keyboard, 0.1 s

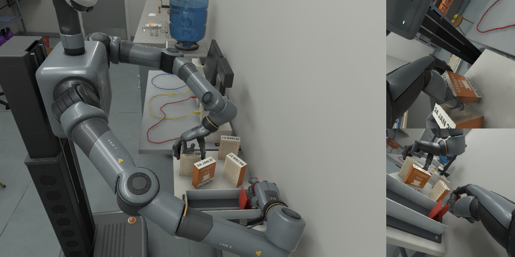R 233 638 524, 2 91 42, 6 -42 91, 0, tips 35 78 94, 30 110 121, 6 40 65, -13 38 60. L 30 652 737, -2 96 -26, 100 0 -6, 77, tips 17 3 125, 28 -91 125, 6 -90 125, -13 -41 61. Camera 747, 4 58 81, 100 -6 0

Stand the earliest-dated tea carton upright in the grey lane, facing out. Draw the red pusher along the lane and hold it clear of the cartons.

L> r9 x15 ring 0 -1 -1
